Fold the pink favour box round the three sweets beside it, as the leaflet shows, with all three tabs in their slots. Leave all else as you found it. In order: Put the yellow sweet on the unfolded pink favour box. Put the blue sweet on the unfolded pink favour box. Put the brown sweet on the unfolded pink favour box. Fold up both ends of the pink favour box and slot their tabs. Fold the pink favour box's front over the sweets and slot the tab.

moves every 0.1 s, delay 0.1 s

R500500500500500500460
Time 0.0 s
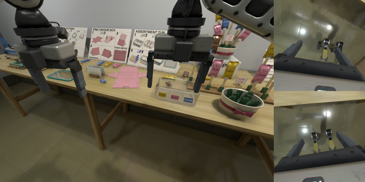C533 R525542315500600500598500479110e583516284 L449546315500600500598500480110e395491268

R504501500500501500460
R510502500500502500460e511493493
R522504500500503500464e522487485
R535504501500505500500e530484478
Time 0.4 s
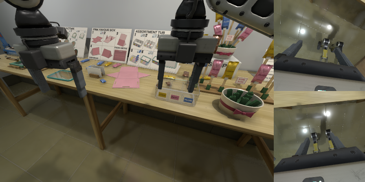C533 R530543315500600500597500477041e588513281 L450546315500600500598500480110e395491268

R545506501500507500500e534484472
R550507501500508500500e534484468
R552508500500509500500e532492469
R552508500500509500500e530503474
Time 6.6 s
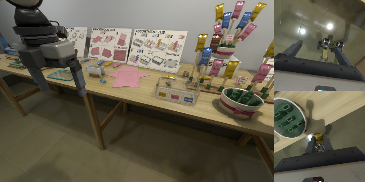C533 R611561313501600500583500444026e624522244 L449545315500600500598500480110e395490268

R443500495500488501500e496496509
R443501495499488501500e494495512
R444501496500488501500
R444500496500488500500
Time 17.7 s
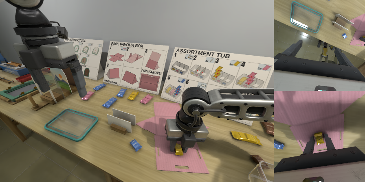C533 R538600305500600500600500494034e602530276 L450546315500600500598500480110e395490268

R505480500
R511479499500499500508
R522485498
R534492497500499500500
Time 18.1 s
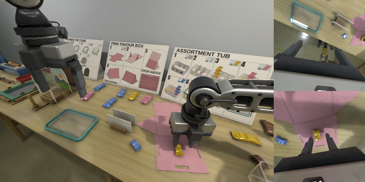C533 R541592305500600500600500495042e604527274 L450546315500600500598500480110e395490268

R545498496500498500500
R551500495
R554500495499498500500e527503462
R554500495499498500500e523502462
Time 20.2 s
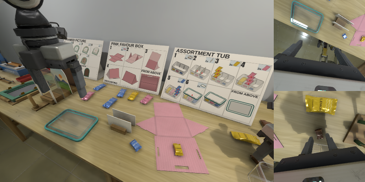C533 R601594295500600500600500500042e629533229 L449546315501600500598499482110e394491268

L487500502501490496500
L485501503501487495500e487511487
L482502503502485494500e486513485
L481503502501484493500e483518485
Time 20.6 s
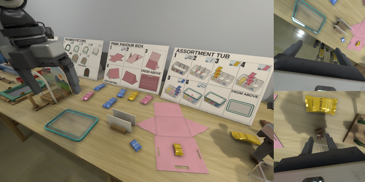C533 R601593295500600500600500500042e629533229 L443546316508600502600492499110e387496262

L482506502500483491500e482522487
L484508502499482490500e482527488
L486511502498481489500e483531490
L490514503497482488500e485534493
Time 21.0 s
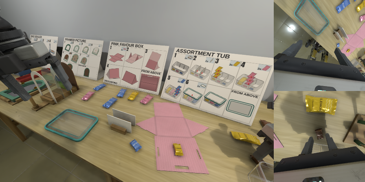C533 R601594295500600500600500500042e629533229 L435549317521598506594479525110e379508257

L496516503496483487500e487536496
L502518504495484487500e489541501
L509519505494486487500e493541507
L517519505493488487500e496541512
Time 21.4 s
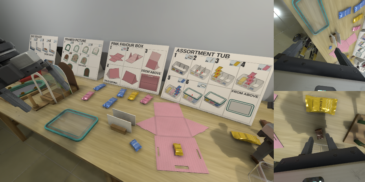C533 R601593295500600500600500500042e629533229 L434555319536593507581465547110e375521257

L525518505492490488500e501541517
L532519504490493490500e506541525
L537520502488496492500e512538531
L543517500488498495500e516531534
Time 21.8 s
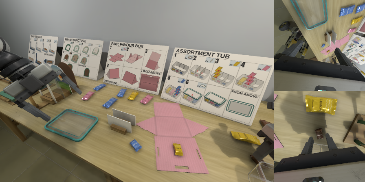C533 R601594295500600500600500500042e629533229 L446565321552585500565460564110e378544268

L546514498489500498500e522524539
L549511496490502501500e526518541
L549509493492503504500e529510541
L547506491494503507500e533502541
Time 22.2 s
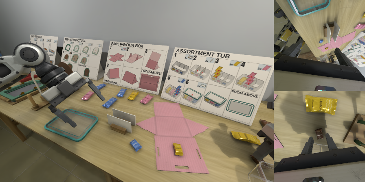C533 R601593295500600500600500500042e629533229 L467570319553584486565470570110e389551285

L544504490496504509500e534494539
L540504489499504511500e535488536
L535503488501503513500e533486531
L530503489503502513500e533481527
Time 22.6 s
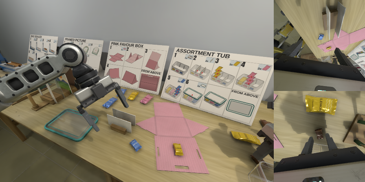C533 R601593295500600500600500500042e629533229 L485572315538590480573484567110e404547301

L525503491505502513500e533479523
L520503492506501513500e532479519
L516503493506501512500e528478515
L512503495507500511500e526477511
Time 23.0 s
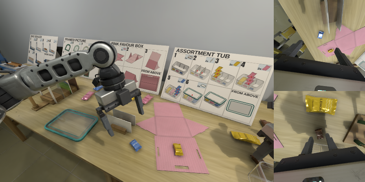C533 R601594295500600500600500500042e629533229 L495574311519597486576495564110e417538310

L509502498507500510500e521479508
L506501498507500509500e519483506
L504501499506499507500e515487504
L503501500504499505500e510488502
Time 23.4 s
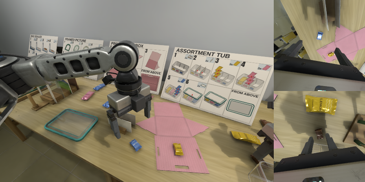C533 R601593295500600500600500500042e629533229 L499574310504600496577499564110e426530312

L502501500503500503500
hold
hold
hold
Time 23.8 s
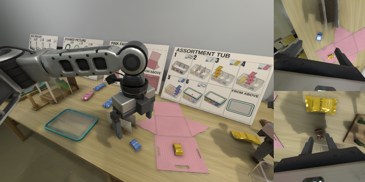C533 R601593295500600500600500500042e629533229 L499574310500600500576500565110e427527313

R500502500 L500505500500500500460
R500504500500501500500 L500512500500500500460
R500507500 L499523500500500501460
R500510500500502500500 L499533500
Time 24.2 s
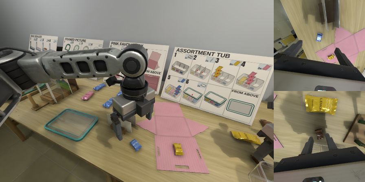C533 R601594295500600500600500499042e629533229 L499578310500600500576500565110e427530313

R500512500500503500500 L500539500500501500500
R500512500500503500500 L500539500
R500511500500502500500 L500534500500501500460
R500508500 L500527500500501500467
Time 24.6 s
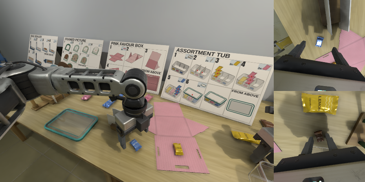C533 R601599295500600500600500495042e629534229 L499594310499600500577500564065e427539313

R500505500500501500500 L500518500
R500503500 L499511500
L499505500
L500501500
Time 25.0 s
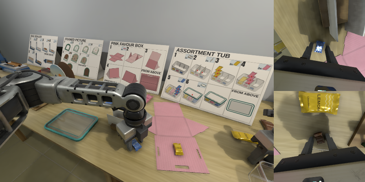C533 R601601295500600500600500494042e629535229 L499601310499600500577501563041e427542313

R500500500
R500500500500500500480 L500500500500500500480
L500500500
hold
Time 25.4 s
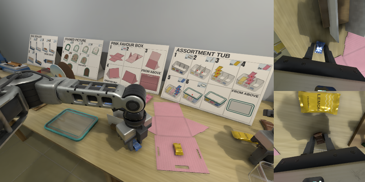C533 R601601295500600500600500494027e629535229 L499601310499600500577500563026e427542313

hold
R500499500 L500499500
R500494500500500500495e500496499 L500494500
R500488500e500495499 L500488500
R500482500e500494498 L500481500
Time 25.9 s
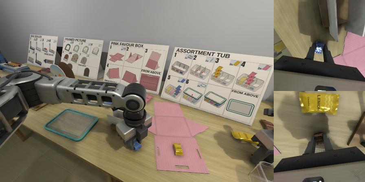C533 R601599295500600500600500494026e629534229 L499599310500600500577500563026e427541313

R500479500 L500478500
R500485500 L500485500
L500495500
hold
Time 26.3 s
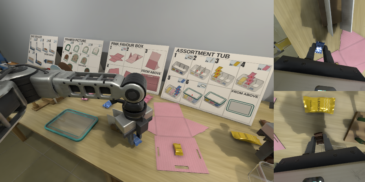C533 R601593295500600500600500494026e629532229 L499593310499600500577500563026e427538313

hold
R498500501 L503501499500502500500
R495500502 L506501499500505500500
R490500504 L511501499500509500500
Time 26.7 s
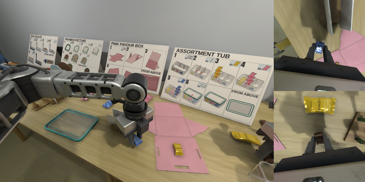C533 R601593295500600500600500494026e629532229 L500593310499600500579500561026e428538313

R485499505 L516501498500512500500
R479499507 L519501498500514500500
R475499508 L521501498500516500500e520496504
R471500509 L522502497500517499500
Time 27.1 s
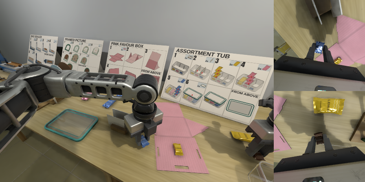C533 R592593298500600500600500494026e628531236 L508593309499600500590501543026e437537315

R470499508e493495523 L522501497500517499500
R470499507e492494523 L521501498500517500500
R471500507e491496523 L521501498500517500500
R473501505500501500500e491498521 L521502497500516500500
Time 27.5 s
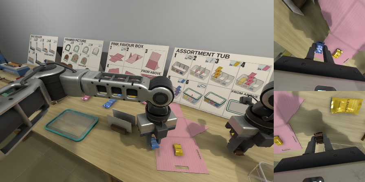C533 R581593301500600500600500494026e625530244 L516594308499600500598501521026e444537316

R475500504e491497519 L520502497500515499500
R479500503 L517503498501513499500
R483501503 L514504499501511500500
R486500502 L509509499500508500500
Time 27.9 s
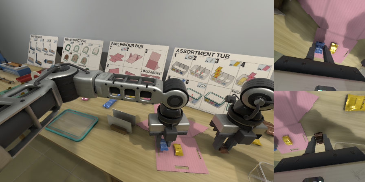C533 R570593303500600500600500493026e621529253 L525596307500600500600500498026e454538316

R489500501 L505513499500505500500
R493500501 L502512500
R496500501 L501509500500500500515
R498500500 L500506500499500500508
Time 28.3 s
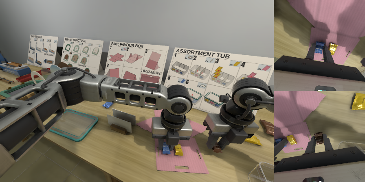C533 R566593304500600500600500493026e620529256 L527600306499600500600501494027e455540315

L500502500
hold
L500498500
L500493500
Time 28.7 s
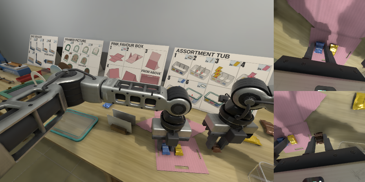C533 R566593304500600500600500493026e619529256 L527601306499600499600501493034e455541315

R500500500 L500487500
R497500500 L499481504
R492501501 L497480511501500500466
R483501501 L493486523
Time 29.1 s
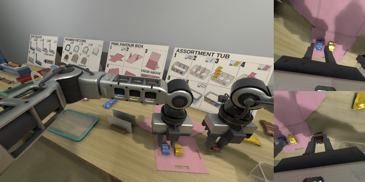C533 R565593304500600500600500493026e619529256 L526595308500600500600500494034e455539315

R476501502 L489494533
R473501502 L486499541
R474501502 L486501544
R478501502e486496516 L488504538
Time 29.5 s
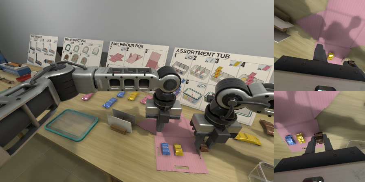C533 R554594304500600500600500493026e613529265 L521592325500600500600500493000e449537316

R483501501 L490506530
R488500500 L494506519
R493500500 L497505510
R497500500 L499504504
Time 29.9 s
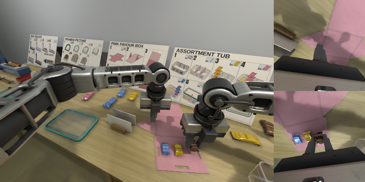C533 R548594305500600500600500493026e610528269 L518595334500600500600500493000e448539316

hold
L500500500
hold
R500501500
R500504500
R500508500
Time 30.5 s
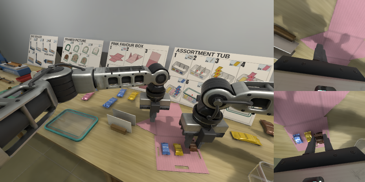C533 R548594305500600500600500493026e610528269 L518595334500600500600500493000e448539316

R500512500
R501515500
R500513500
R500508500500500500514
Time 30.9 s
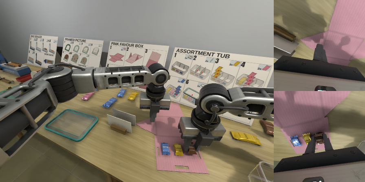C533 R548600305500600500600500493026e609531270 L518595334500600500600500493000e448539316

R500503500500500500508
hold
hold
R500499500
